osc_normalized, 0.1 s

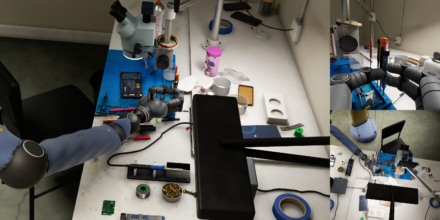R 1068 -475 835, 99 15 -4, 15 -99 0, 2, tips 0 -13 159, 15 12 160, -15 12 161. Camera -10 -1419 1888, 58 53 -62, 72 -69 8

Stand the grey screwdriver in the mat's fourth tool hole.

[-0.001, 0.000, -0.006, 0.000, 0.000, 0.000, 1.00, 0.000, 0.000, 0.000, 0.000, 0.000, 0.000, 0.000, 0.000, 0.000]
